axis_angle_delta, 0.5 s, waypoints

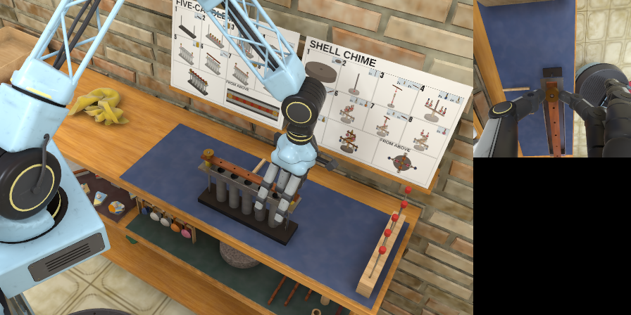R 654 -142 206, 1 0 -100, -96 -28 -1, 22, tips 0 -24 175, 30 104 173, 0 22 177, -30 102 173. Camera 79 -702 1078, 42 58 -70, 82 -57 1

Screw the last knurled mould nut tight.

position: 0.0 0.0 -0.1; rotation: 0.01 -0.01 -1.00 54.0; gripper: 0.7; thumb: 0.0 1.0 -0.3; index: 0.0 -0.7 0.3; middle: 0.0 -1.7 -0.6; ring: 0.0 -0.8 0.3
